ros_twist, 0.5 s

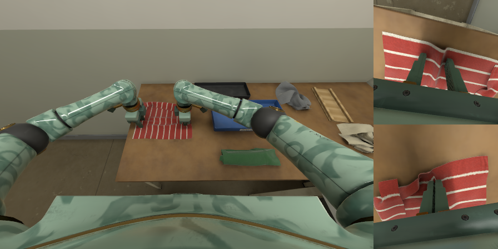R 483 8 13, -1 -1 -100, -100 -1 1, 1. L 486 232 13, 0 1 -100, 100 0 0, 35. Base. Head 0 58. Camera 139 0 545, 53 0 -85, 0 -100 0

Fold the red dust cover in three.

right_twist: {linear: {x: 0.000, y: 0.000, z: 0.000}, angular: {x: 0.00, y: 0.00, z: 0.00}}
right_gripper: {position: 0.001}
left_twist: {linear: {x: 0.001, y: 0.000, z: 0.000}, angular: {x: 0.00, y: 0.00, z: 0.00}}
left_gripper: {position: 0.021}
cmd_vel: {linear: {x: 0.000, y: 0.000}, angular: {z: 0.000}}
head: {pan: 0.00, tilt: 0.00}
